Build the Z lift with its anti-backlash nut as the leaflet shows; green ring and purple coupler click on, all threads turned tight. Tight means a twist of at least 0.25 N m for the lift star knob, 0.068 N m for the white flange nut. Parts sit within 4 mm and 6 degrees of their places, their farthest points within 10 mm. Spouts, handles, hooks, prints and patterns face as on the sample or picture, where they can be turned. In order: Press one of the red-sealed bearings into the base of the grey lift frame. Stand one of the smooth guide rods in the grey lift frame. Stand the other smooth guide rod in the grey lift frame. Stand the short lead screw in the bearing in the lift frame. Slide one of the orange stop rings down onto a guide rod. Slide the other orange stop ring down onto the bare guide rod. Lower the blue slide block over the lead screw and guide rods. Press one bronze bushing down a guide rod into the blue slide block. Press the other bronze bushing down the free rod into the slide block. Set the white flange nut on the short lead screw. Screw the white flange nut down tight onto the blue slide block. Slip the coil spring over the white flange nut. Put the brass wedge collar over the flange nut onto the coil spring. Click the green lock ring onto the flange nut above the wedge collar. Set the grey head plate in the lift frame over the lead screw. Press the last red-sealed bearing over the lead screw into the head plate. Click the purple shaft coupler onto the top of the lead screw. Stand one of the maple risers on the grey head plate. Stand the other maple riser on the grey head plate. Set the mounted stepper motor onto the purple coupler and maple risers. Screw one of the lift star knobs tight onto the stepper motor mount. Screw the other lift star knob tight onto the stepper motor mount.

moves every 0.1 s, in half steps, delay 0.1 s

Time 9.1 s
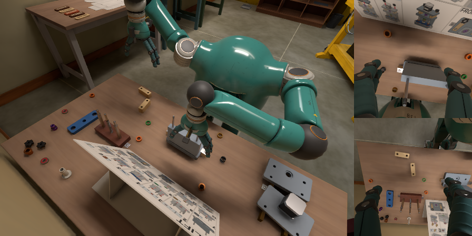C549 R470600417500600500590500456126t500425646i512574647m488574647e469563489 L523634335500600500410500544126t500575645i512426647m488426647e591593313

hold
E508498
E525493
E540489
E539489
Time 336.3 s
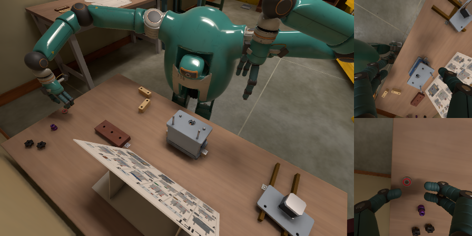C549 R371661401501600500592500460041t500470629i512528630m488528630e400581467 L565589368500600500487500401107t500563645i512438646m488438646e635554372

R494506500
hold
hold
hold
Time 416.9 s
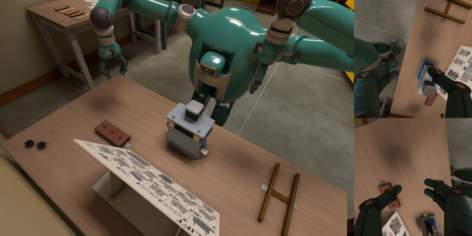C549 R438624420500600500575500566046t500468646i512531646m488531647e440567495 L574589369500600500464500407059t500539645i512462646m488462646e643555355

B507492505
B512487509
B516482513
B520477516
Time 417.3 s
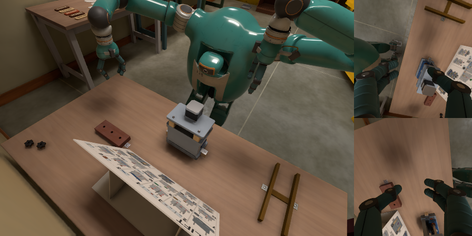C549 R436623417500600499574500567046t500468646i512531646m488531647e435567493 L572589369499600500465500406059t500539645i512462646m488462646e640555355

B524473519
B527470521
B529467523
B531466524
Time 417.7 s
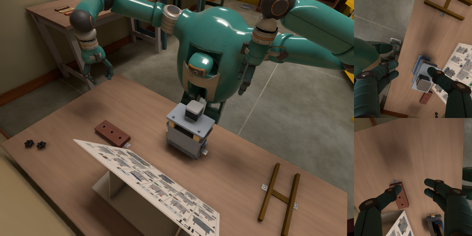C549 R421624406500600500569500572046t500468646i512531646m488531647e413567479 L560589366499600500472500404059t500539645i512462646m488462646e628555358

B531465525
B531466524
B530466524
B528468523
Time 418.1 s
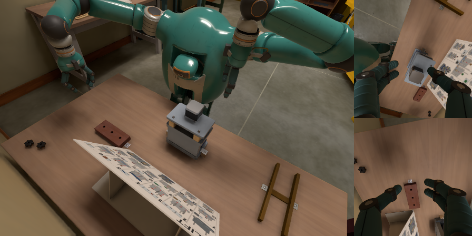C549 R405624391500600500564500577046t500468646i512531646m488531647e392567464 L547589362500600500479500402059t500539645i512462646m488462646e616555359

B526471521
B523474518
B520478515
B516482512
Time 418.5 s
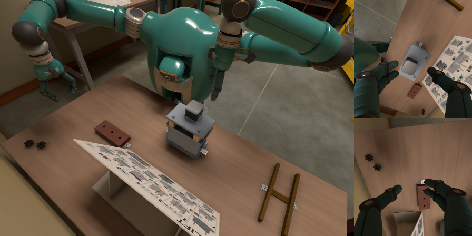C549 R393624379501600500559500581046t500468646i512531646m488531647e377567451 L537589359500600500485500401059t500539645i512462646m488462646e606555360

B511487509
B506492506
hold
hold
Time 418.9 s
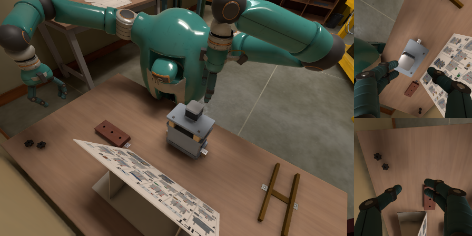C549 R389624373501600500557500582046t500468646i512531646m488531647e372567447 L533589357500600500488500401059t500539645i512462646m488462646e603555360

hold
hold
hold
hold
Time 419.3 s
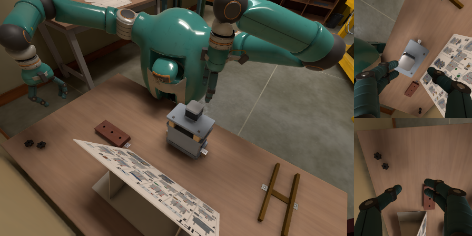C549 R390624374500600500557500582046t500468646i512531646m488531647e373567447 L533589357500600500487500401059t500539645i512462646m488462646e603555360

hold
R484514491
R465532479
R450548469500502500500
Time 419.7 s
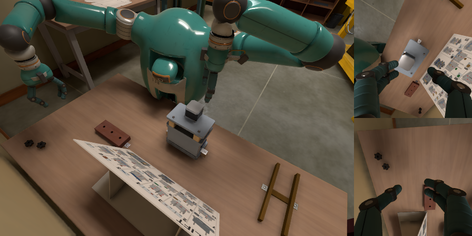C549 R387626372500600500557500582046t500468646i512531646m488531647e372569446 L533589357500600500487500401059t500539645i512462646m488462646e603555360

R439556463
R432562459
R432564459500502500500
R432564459
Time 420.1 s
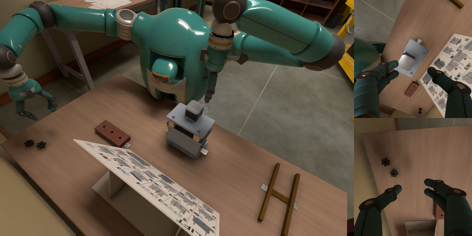C549 R375637365501600500558499582046t500468646i512531646m488531647e373574440 L533589357500600500487500401059t500539645i512462646m488462646e603555360

R431564457499502503500
R432562459
R436558460498502501500
R447548466
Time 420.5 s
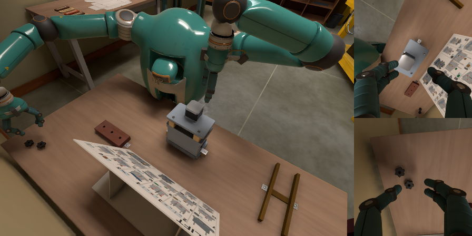C549 R358653356501600501559499581046t500468646i512531646m488531647e378585425 L533589357500600500487500401059t500539645i512462646m488462646e603555360

R461534474
R480516486
R494504496499500503500
hold
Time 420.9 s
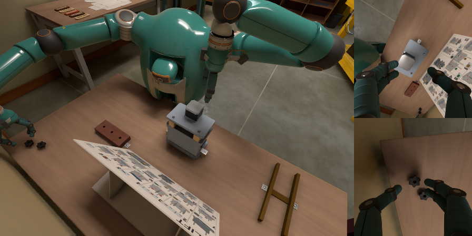C549 R351659352501600500559499581046t500468646i512531646m488531647e382589419 L533589357500600500487500401059t500539645i512462646m488462646e603555360

hold
R502506499500488500500
R503510501500474500500
R503512501500470500500
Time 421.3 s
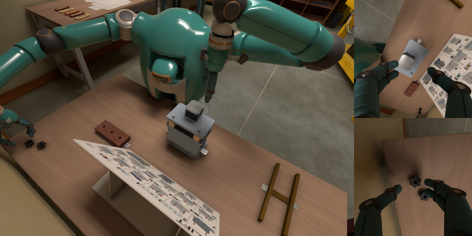C549 R352660352500600500554500584046t500468646i512531647m488531647e382590419 L533589357500600500487500401059t500539645i512462646m488462646e603555360

R503510501500470500500
R503510501500470500500
R502512499498472501500
R502518499498480501500
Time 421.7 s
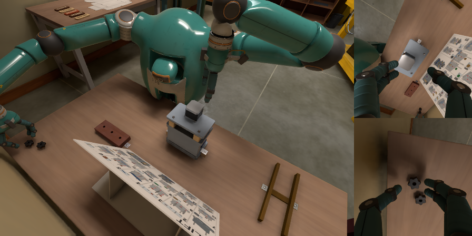C549 R352662352500600500533500594046t500468646i512531647m488531647e381591420 L533589357500600500487500401059t500539645i512462646m488462646e603555360

R503524501500490500500
R503528501
R500524500
R498514501
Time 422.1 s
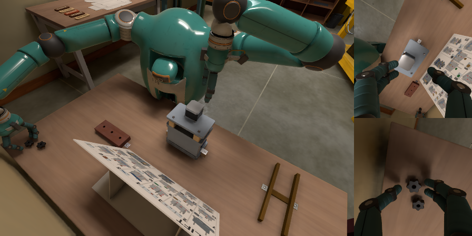C549 R353668352500600500526500597046t500468646i512531647m488531647e382594419 L533589357500600500487500401059t500539645i512462646m488462646e603555360

hold
hold
hold
R504500499t500505500i500495500m500495500
hold
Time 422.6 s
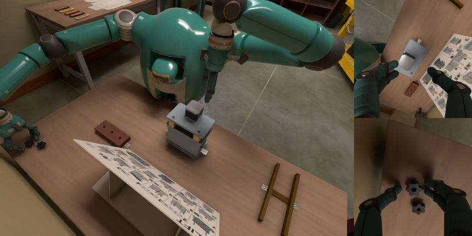C549 R352669352500600500526500596046t500468646i512531647m488531647e382594419 L533589357500600500487500401059t500539645i512462646m488462646e603555360

R502500499t500505500i500495500m500495500
Rt500505500i500495500m500495500
Rt500505500i500495500m500495500
Rt500505500i500495500m500495500
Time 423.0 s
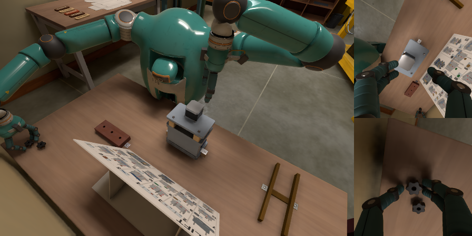C549 R353669352500600500526500596035t500474646i512526646m488526647e382594419 L533589357500600500487500401059t500539645i512462646m488462646e603555360

Rt500505500i500495500m500495500
Rt500505500i500495500m500495500
Rt500501500i500501500m500495500
Rt500502500i500499500m500499500
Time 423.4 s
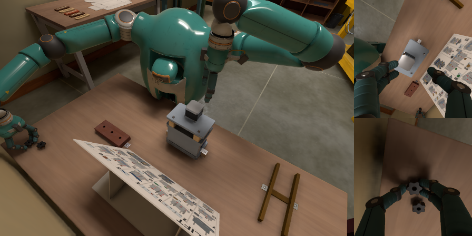C549 R353669352500600500526500596025t500478646i512521647m488520647e382594419 L533589357500600500487500401059t500539645i512462646m488462646e603555360

Rt500507497i500495498m500496498
Rt500511496i500491497m500494497
Rm500493497
Ri500492498m500493498
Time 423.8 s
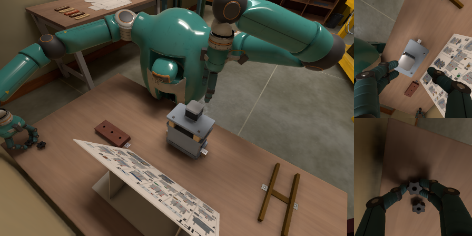C549 R353669352500600500526500596023t500480645i512521646m488519646e382594419 L533589357500600500487500401059t500539645i512462646m488462646e603555360

hold
hold
R500484500500498500500
R503466501500494500500
R514446503500484500500
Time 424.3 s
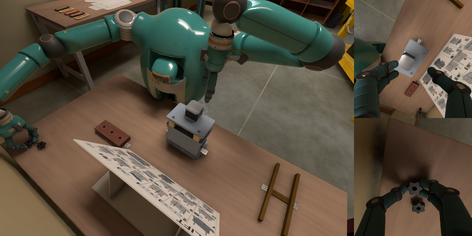C549 R353668352500600500526500597023t500480645i512521646m488519646e382593419 L533589357500600500487500401059t500539645i512462646m488462646e603555360

R530434506500474500500
R552430508500466500500
R573434512500462500500
R586446513500462500500t500510497i500492498
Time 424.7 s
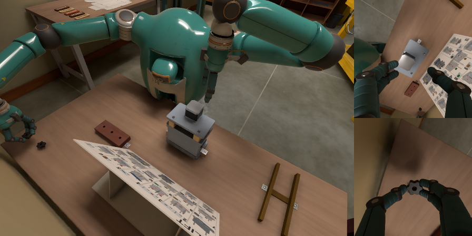C549 R362652353500600500504500600023t500480645i512521646m488519646e377583427 L533589357500600500487500401059t500539645i512462646m488462646e603555360

R592454513502462499500t500511496i500491497m500492498e492466520
R592460513502462499500t500512496i500489497e498470511
R588462512502464499500t500513495m500491497
R572468510500470500500t500511496i500491497m500492497
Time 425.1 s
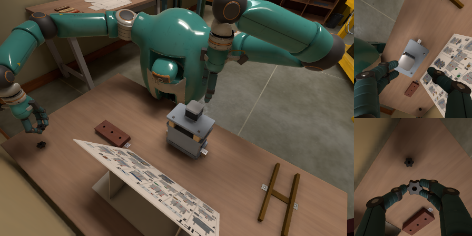C549 R379643355499600500479500598022t500480645i512521646m488519646e376578430 L533589357500600500487500401059t500539645i512462646m488462646e603555360

R554480508502478499500t500509497m500493498
R527488505501490497500i500492497m500494498
R509496501i500492498
hold
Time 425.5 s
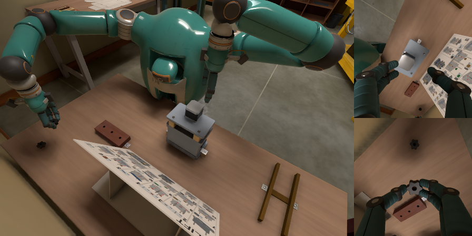C549 R391638357500600500463500593022t500480645i512521646m488519646e376575431 L533589357500600500487500401059t500539645i512462646m488462646e603555360

R500500500500500500500
R500500500
hold
B499503500
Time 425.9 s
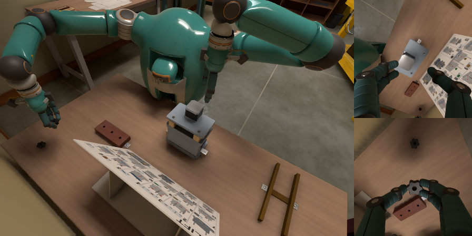C549 R391638357500600500463500593023t500480645i512521647m488519646e376575431 L533589357500600500487500401059t500539645i512462646m488462646e603555360

B498507500
B496511500
B494516500
B493520500
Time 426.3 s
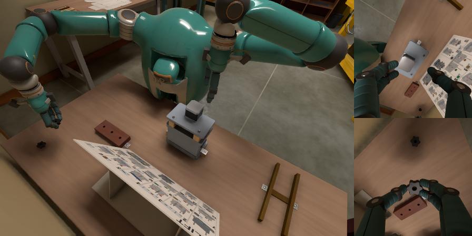C549 R395638357500600500463500593023t500480645i512521647m488519646e381575431 L537589357500600500487500401059t500539645i512462646m488462646e608555360

B492524500
B491527500
B490531500
B489533500
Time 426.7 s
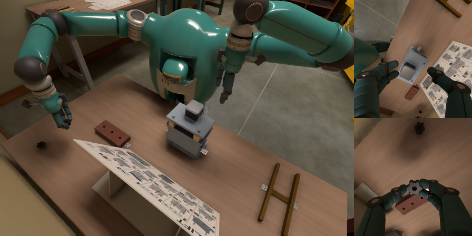C549 R406638357500600500463500593023t500480645i512521647m488519646e394575430 L548589357500600500487500401059t500539645i512462646m488462646e621555359

B488534500
R500500500 B488536500
B488536500
B488536500
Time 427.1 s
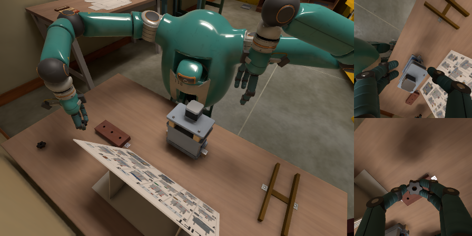C549 R421638356500600500463500593023t500480645i512521647m488519646e406575430 L563589356500600500487500401059t500539645i512462646m488462646e633555359

B488536500
B488536500
B489534500
B489531500
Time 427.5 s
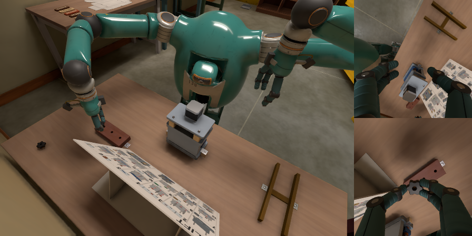C549 R440638356500600500463500593023t500480645i512521647m488519646e427575429 L582589356500600500487500401059t500539645i512462646m488462646e654555358

B490528500
B492525500
B493522500
B494517500
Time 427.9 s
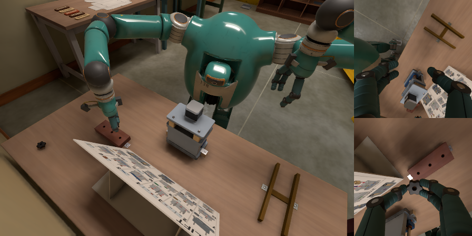C549 R453638355500600500463500593023t500480645i512521647m488519646e439575429 L595589355500600500487500401059t500539645i512462646m488462646e666555358

B495513500
B497509500
hold
hold
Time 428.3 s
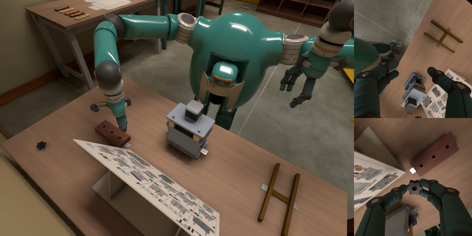C549 R458638355500600500463500593023t500480645i512521647m488519646e443575429 L600589355499600500487500401059t500539645i512462646m488462646e670555358

hold
hold
hold
hold
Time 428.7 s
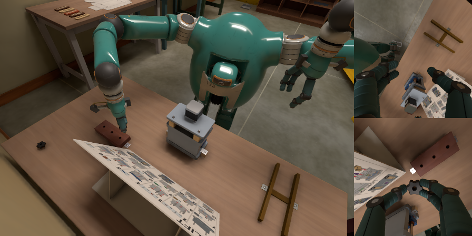C549 R458638355500600500463500593023t500480645i512521647m488519646e443575429 L600589355500600500487500401059t500539645i512462646m488462646e670555358

hold
hold
R520492503500492500500
R545480507500482500500
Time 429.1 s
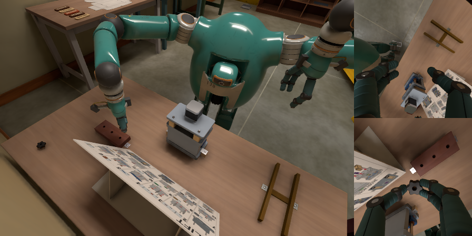C549 R458638355500600500462500593023t500480645i512521647m488519646e443575429 L600589355500600500487500401059t500539645i512462646m488462646e670555358

R565470508500474500500
R578466510500468500500
R587464511500466500500
R590464512502464499500
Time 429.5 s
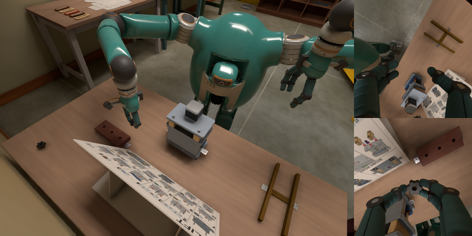C549 R474631357500600500444500583023t500480645i512521647m488519646e445572426 L600589355500600500487500401059t500539645i512462646m488462646e670555358

R588462512502464499500
R590462512500464500500
R588462512500466500500
R581466511500468500500e527478464
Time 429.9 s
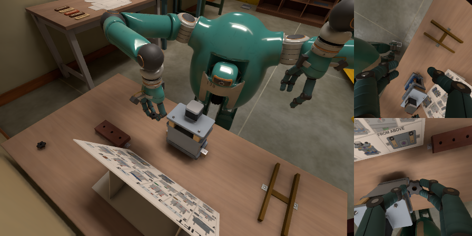C549 R494623360500600500423500564023t500480645i512521647m488519646e450569419 L600589355500600500487500401059t500539645i512462646m488462646e670555358

R565472508500474500500
R549480505502480499500
R525488504
hold
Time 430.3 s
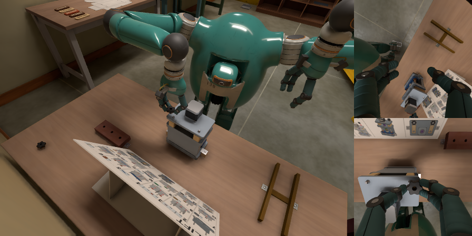C549 R507617361500600500413500549023t500480645i512521647m488519646e454566413 L600589355500600500487500401059t500539645i512462646m488462646e670555358

hold
hold
Rt500508497i500491497
hold
